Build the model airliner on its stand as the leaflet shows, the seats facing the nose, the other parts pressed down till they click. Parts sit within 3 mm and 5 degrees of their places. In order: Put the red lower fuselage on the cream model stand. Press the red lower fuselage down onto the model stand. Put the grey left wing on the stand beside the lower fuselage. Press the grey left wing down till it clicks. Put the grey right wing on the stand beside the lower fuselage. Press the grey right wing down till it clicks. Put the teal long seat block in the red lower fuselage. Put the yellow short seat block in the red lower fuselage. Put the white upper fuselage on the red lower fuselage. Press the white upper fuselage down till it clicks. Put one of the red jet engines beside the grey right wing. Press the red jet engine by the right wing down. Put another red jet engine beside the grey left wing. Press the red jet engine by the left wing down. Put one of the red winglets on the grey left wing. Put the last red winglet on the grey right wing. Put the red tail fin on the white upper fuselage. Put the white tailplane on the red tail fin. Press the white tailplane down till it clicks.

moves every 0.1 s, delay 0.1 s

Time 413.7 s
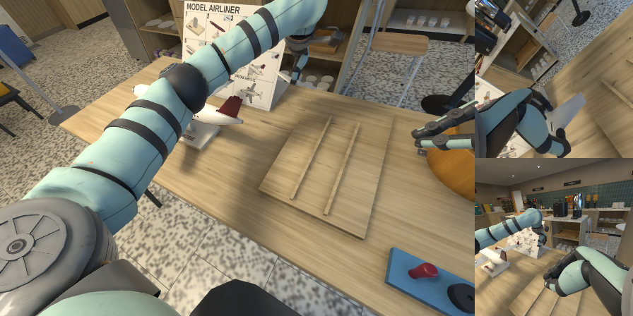C552 R548548297431567526536500593000t511534603i518540605m503541605e621530210 L528583384482595475469470410022t513485591i514438591m505462555e465551337 E532542

L496494496501504499500
L493490494501509498500
L490487491501513497500
L487485488502516496500
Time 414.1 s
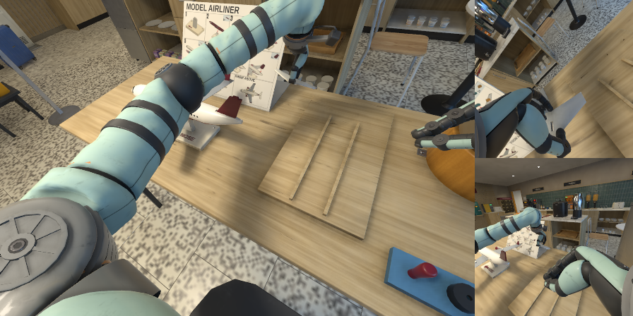C552 R547548297431567526535500593000t511534603i518540605m503541605e621530210 L527580382482596478460472413022t513485591i514438591m505462555e460551338 E532542

L484484486501517496500
L483484484501518496500
L482484483501518495500
R499498500 L481485483500517495500
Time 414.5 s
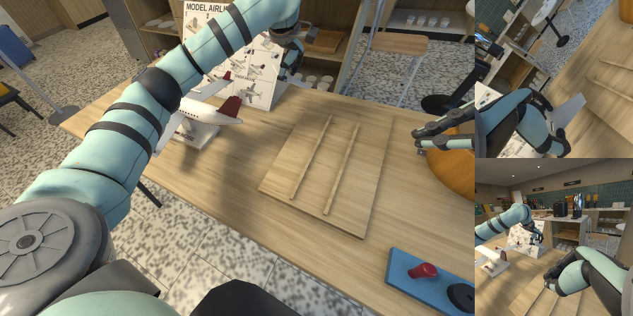C552 R548548297430567526535500594000t511534603i518540605m503541605e621530210 L520574376483598486437479426022t513485591i514438591m505462555e446553339 E532542

R495495506500498500500 L481486483499517496500
R491492514500495500500i500501500 L481486483499517496500
R487492524500494500500 L481486483499517496500
R482494531500493500500t501503499 L481487483498518496500
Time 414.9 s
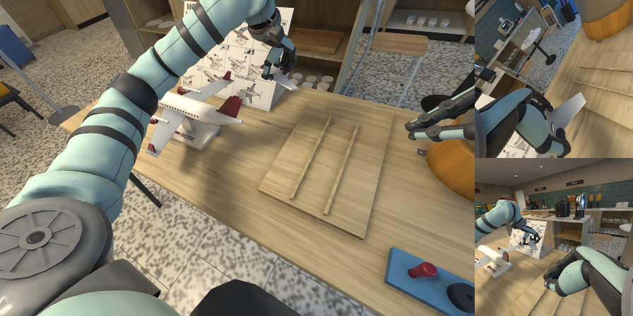C551 R546547300429567523532500595000t511534603i518540605m503541605e620530215 L513569370486599490420483442022t513485591i514438591m505462555e438553339 E532542

R479495536501492500500 L480488483498518496500
R477496539501491500500 L480488483498517495500
R475498540501492500500 L480489482498517496500
R475499540501492500500 L480490482498517496500e487505496
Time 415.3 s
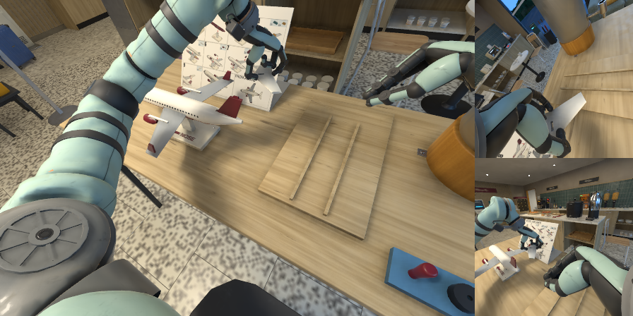C552 R537545316427567514519501598000t511534603i518540605m503541605e615533234 L505564363491599492407489465022t513485591i514438591m505462555e428554337 E532542

R475501540501492500500 L480491482497518496500
R475502540501492500500 L480492482497518496500
R475503539501493501500i501502500 L481495482497517497500
R474505538501493501500t501502499 L482499483496517497500
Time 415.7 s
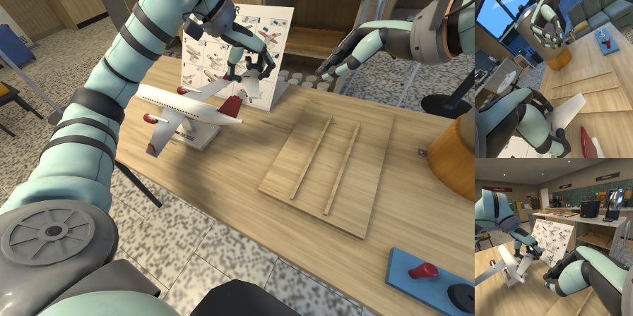C552 R524546336426567503504501600000t511534603i518540605m503541605e599537258 L495561354495600492400495495022t513485591i514438591m505462555e418556333 E532542

R474508536501492500500 L486503486496516497500
R475510532501492500500 L490506490497514497500
R479511525501494500500i500502500 L494508494497511498500
R482512518501495500500i500502500 L498507496498508499500
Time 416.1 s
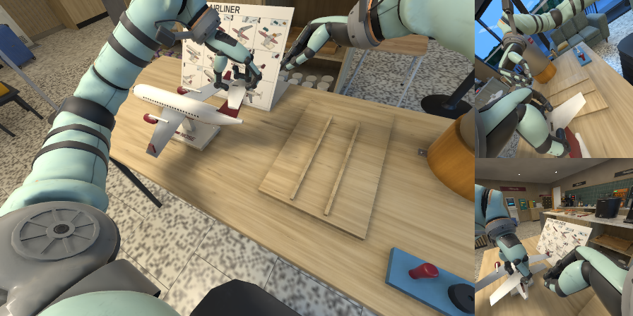C552 R513550351426567493491501600000t511533603i519540605m503541605e582542270 L490563349498599488402500518022t513485591i514438591m505462555e415559331 E532542

R487511510501495500500i500502500 L500502497499504500500
R492509503501497500500 L501499498
R496504499501499501500
R499500498
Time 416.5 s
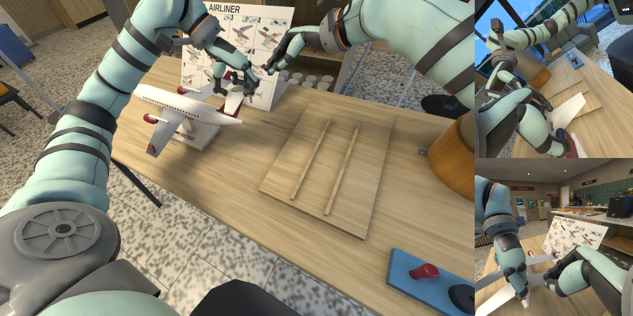C552 R508556355427567488485501599000t511533603i518540605m503541605e576546273 L490565349497599487403500523022t513485591i514438591m505462555e416560331 E532542

hold
hold
L501500499500501502500
L502501499500502504500
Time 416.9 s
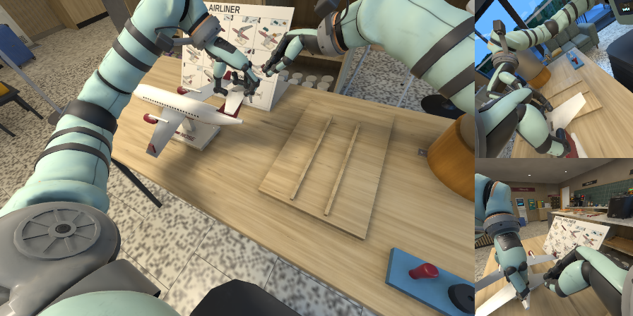C552 R507556356426567489485500599000t511533603i518540605m503541605e576546273 L490565349497599487403500523022t513485591i514438591m505462555e415560331 E532542

hold
hold
hold
L500499498
L501500497
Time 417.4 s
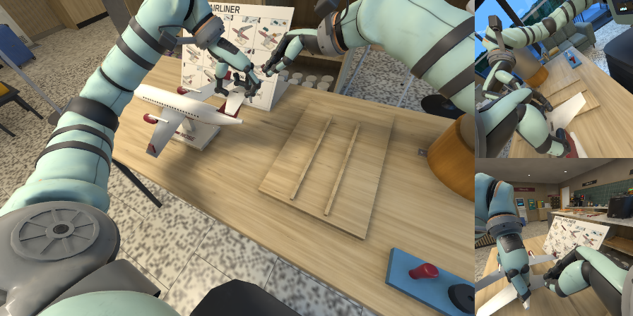C552 R507556356426567489485500599000t511533603i518540605m503541605e576546273 L490566349493599487403497524022t513485591i514438591m505462555e417559332 E532542

L501500498
L500500499
L500501499
L500501499
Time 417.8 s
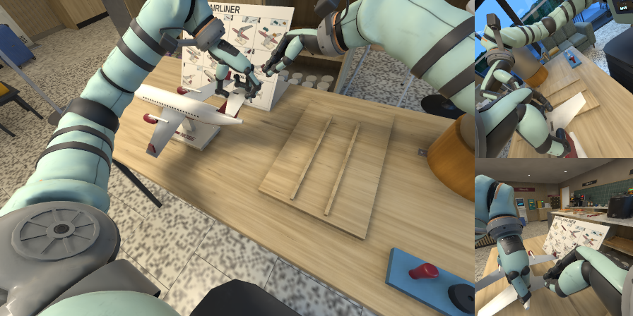C552 R507556356426567489485500599000t511533603i518540605m503541605e576546273 L490567349494599487403497524022t513485591i514438591m505462555e417559332 E532542

Rt501503500 L500501499
L500501498
hold
hold
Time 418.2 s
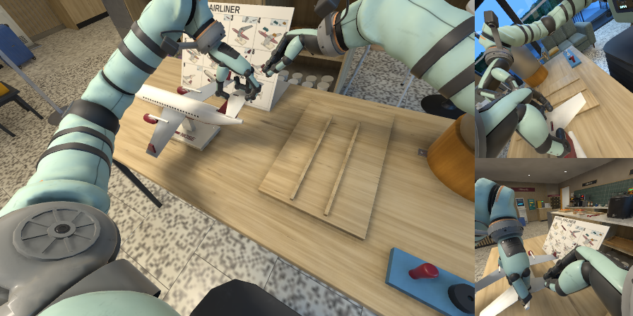C552 R507556356426567489485500599000t511534604i518540605m503541605e576546273 L490568349494599487403497524022t513485591i514438591m505462555e416560332 E532542

Ri500501500
hold
Li500503500
Lt500501501i500499502m500501502
Lt500506504i499493505m500501504
Lt500510504i499488505m500501507
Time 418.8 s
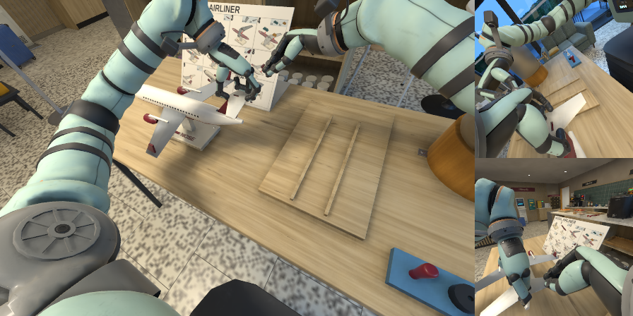C552 R507556356426567489485500599000t511534604i518540605m503541605e576546273 L490568349494599487403497524024t513486592i514437593m505463557e416560332 E532542

Lt500510504i499488504m500500505
Lt499506502m500500503
hold
Lm500500501
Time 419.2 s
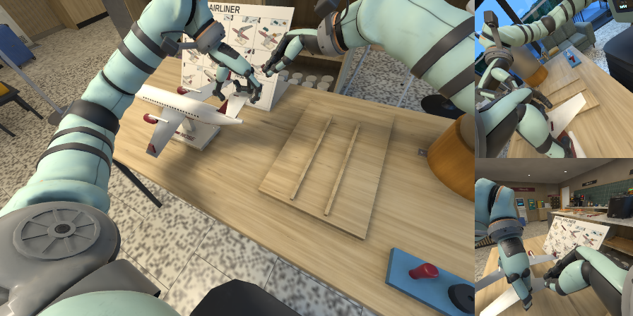C552 R507556356426567489485500599000t511534604i518540605m503541605e576546273 L490568349494599487403497524039t512496596i513425597m505464562e416560332 E532542

hold
Ri501502500 L500496498
L500492499
L497487499
Ri500502500 L493482500e500492501
Ri500502500 L486479502
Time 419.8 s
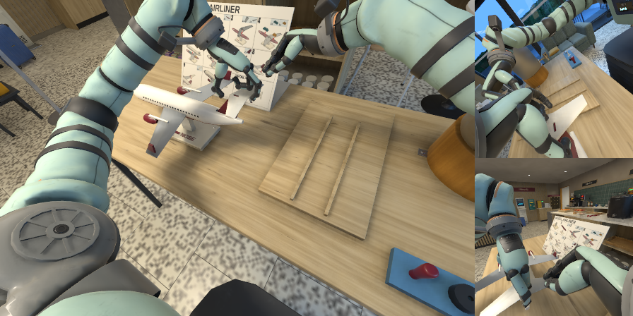C552 R507556356426567489485500599000t511534604i519540605m503541605e576546273 L489564349494599487403497524039t512496596i513425597m505464562e416557332 E532542

Ri500502500 L480479504
L476482505
L476485504
L486490502
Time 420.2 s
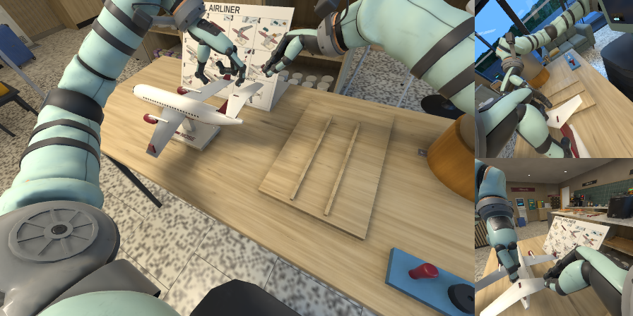C552 R507556356426567489485500599000t511534604i518540605m503541605e576546273 L480556351494599487403497524039t512496596i513425597m505464562e410551329 E532542

L496496500
hold
hold
hold
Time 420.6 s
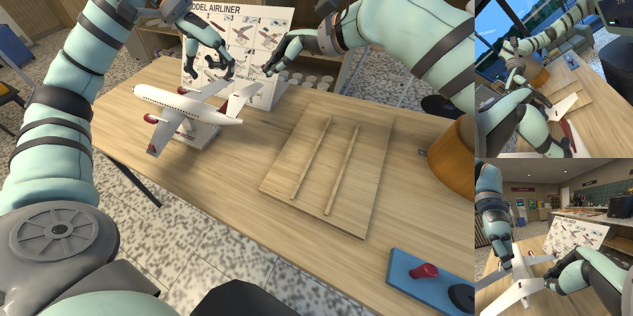C552 R507556356426567489485500599000t511534604i518540605m503541605e576546273 L477555352494599487403497524039t512496596i513425597m505464562e409550329 E532542

hold
R484502495
R469505493
R464506492t500502499
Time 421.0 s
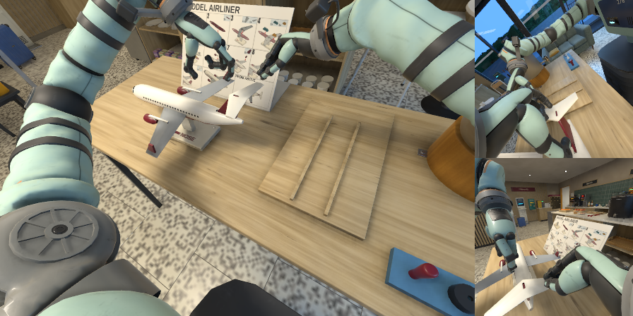C552 R500557354426567488485500599000t511534604i518540605m503541605e573546274 L477555352493599487403497524039t512496596i513425597m505464562e409550329 E532542

R466507492501500499500
R476507494
R488508496t501502499
R496508497
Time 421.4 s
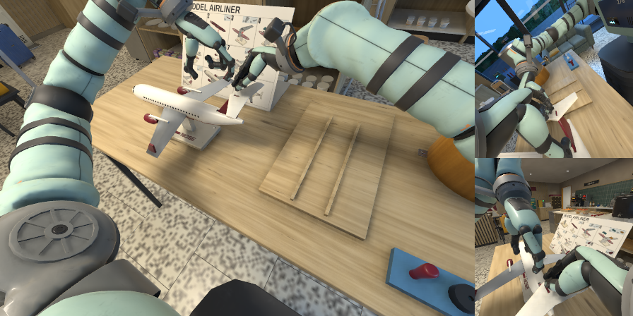C552 R490561353427568489485500599000t511534603i518540605m503541605e570546276 L478555352494599487403497524039t512496596i513425597m505464562e410550329 E532542

R500508498
R501508498
R500509498
R500510498
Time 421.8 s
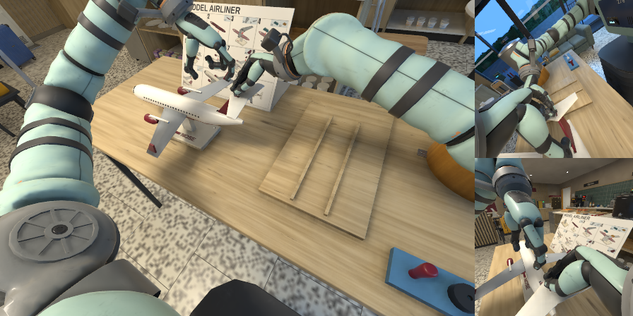C551 R490563353426567490485499599000t511534603i518540605m504540603e570549276 L478555352494599487403497524039t512496596i513425597m505464562e410550330 E532542

R501508498
R501501497
R502493498i500501500
R507484499
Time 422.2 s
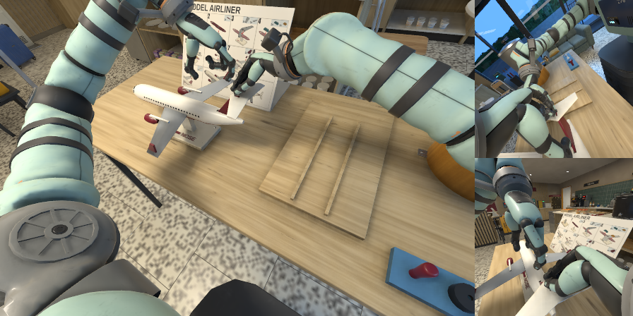C552 R490563353427567489485499599000t511533603i518540605m503541604e569548276 L478555352494599487403497524039t512496596i513425597m505464562e410550330 E532542

R513475499
R514474499
R512477499
R507486499
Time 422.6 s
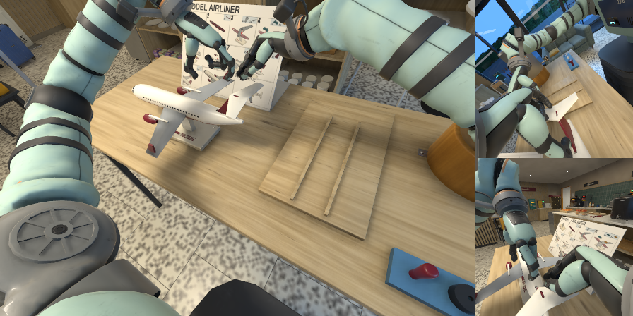C552 R495554353427567489485500599000t511533603i518540605m503541605e571544275 L477555352494599487403497524039t512496596i513425597m505464562e409550329 E532542

hold
hold
hold
R502494498i501502500 Lt500501501i500499501
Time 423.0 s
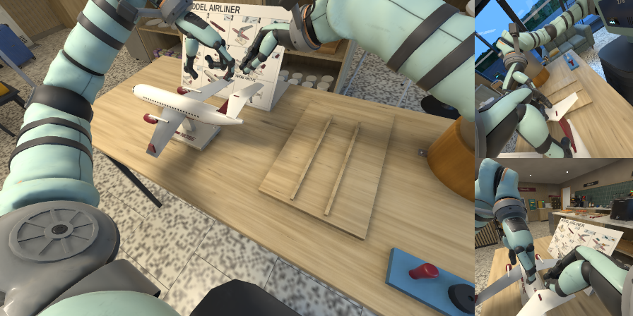C552 R496552353427567489485500599000t511533603i518540605m503541605e571542275 L477555352494599487403497524039t512496596i513425597m505464562e410550329 E532542

R504490498t500494501i502511502m500508502
R506488499t500478502i502525503m499524502 Li500500501
R509487499t501469501i501536502m500532501 L501498498
R512486500t501474500i501530499 L505498496498496500500
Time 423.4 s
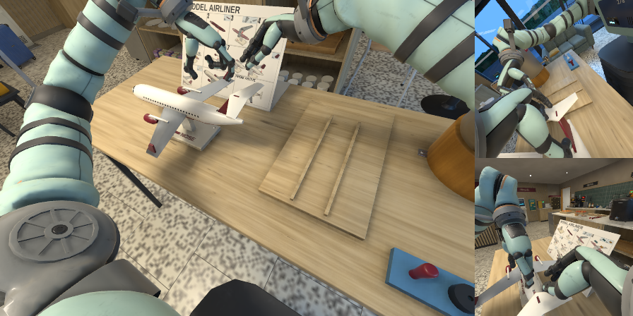C552 R498548354427567489485500599019t511522605i520553608m503555607e571541275 L478555352494599487403497524040t512497597i513424598m505464562e410550329 E532542

R514485500i499517497m501515498 L510498493496492501500
R514485500i498508497 L514497490494488501500
R515486500i498503498 L518495488493485500500
R516487500t501500500 L521494487492484500500
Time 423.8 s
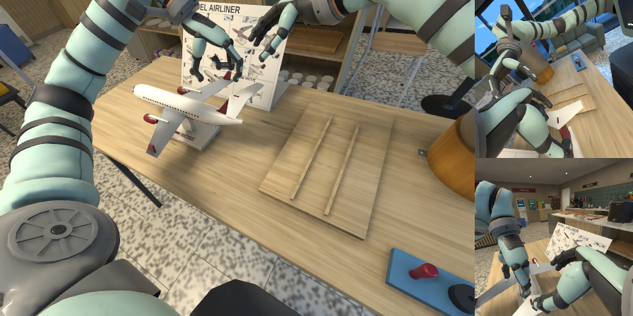C552 R504542355427567489485500599061t512502604i519576606m503575605e572538274 L482554349495598479401497510040t512497597i513425598m505464562e410549329 E532542

R516487501t500501500 L523493486492484500500e508503504
R517488501t500501500 L523492486492484499500
R517490500 L522489488493484498500
R517493500t500501500i500499500 L518484493493484497500
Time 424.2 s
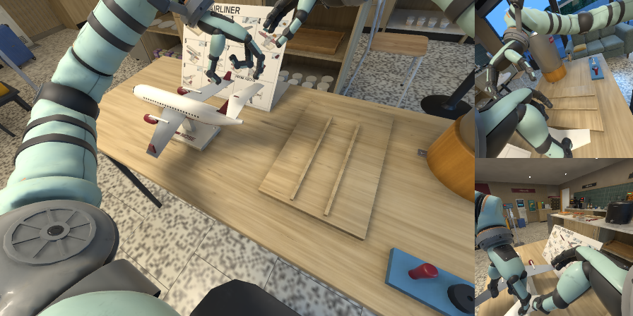C552 R511537356427567489485500599061t512502604i518576605m503576605e573535274 L493552343502594466401497486040t512497597i513425598m505464562e412549331 E532542

R517496501 L512480499492484497500
R514501500 L499482507492484497500
R509504500 L487485514493484496500
R504505499 L480489516494484496500
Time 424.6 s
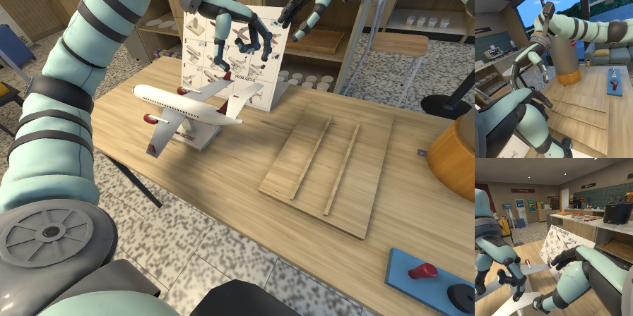C552 R518538357427567489485500599060t512503604i518576605m503576605e575536273 L494544346518589457409498459040t512497597i513425598m505464562e410545329 E532542

R501504498 L477492517494484496500
R501502497 L477495516494485496500
L477497516494485495500
L477499516494484495500e481500485
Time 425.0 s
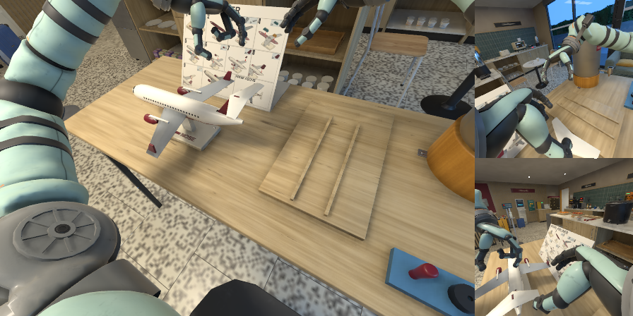C552 R518539357427567489485500599060t512503604i518576605m503576605e576537273 L486542353532583455419499441040t512497597i513425598m505464562e402543324 E532542

L477500515494484495500e480501483
Re498497501 L476502514495484495500e481502483
L476504513495484494500
L477506512496485494500
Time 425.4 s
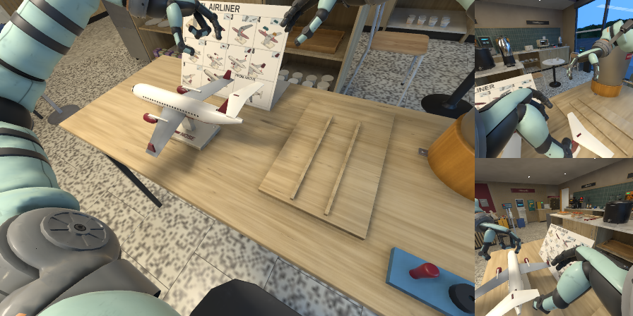C552 R518539357427567489485500599060t512503604i518576605m503576605e576536273 L476542361550576458436500423040t512497597i513425598m505464562e393543316 E532542

L479509511496485494500
L482507509496486494500
L486507506497487495500
L490505503498490496500
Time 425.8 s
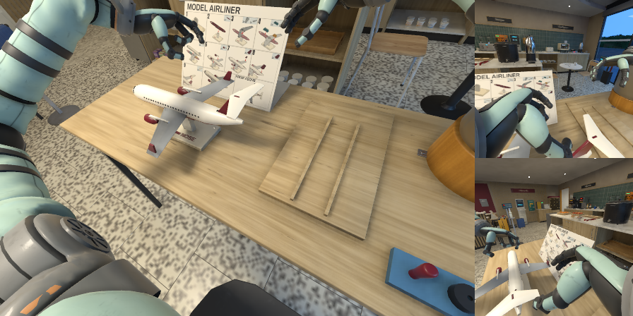C552 R519539357427567489485500599060t512503604i518576605m503576605e576536273 L467546367568567468458500409040t512497597i513425598m505464562e386551308 E532542

R500498498 L493503501499493497500
L496501500
L499499499500499500500
hold
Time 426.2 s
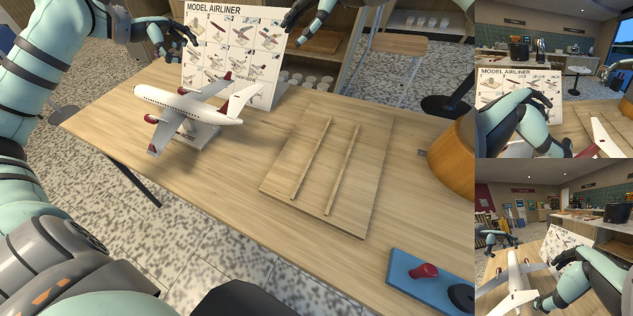C552 R519539357427567489485500599060t512503604i518576605m503576605e576536273 L465547368571564472464500407040t512497597i513425598m505464562e384554307 E532542

hold
hold
hold
hold
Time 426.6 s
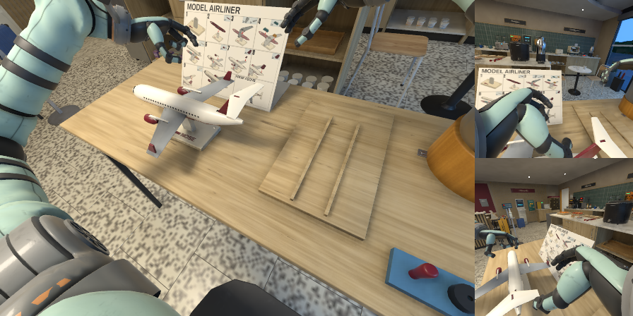C552 R518539357427567489485500599060t512503604i518576605m503576605e576536273 L465548368571564472464500407040t512497597i513425598m505464562e384554307 E532542

hold
hold
hold
hold
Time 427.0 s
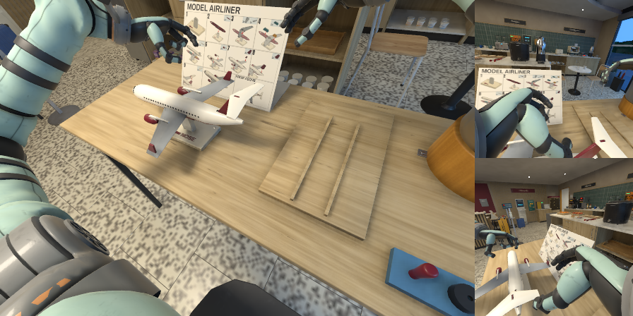C552 R518539357427567489485500599060t512503604i518576605m503576605e576536273 L465548368571564472464500407040t512497597i513425598m505464562e384554307 E532542

done
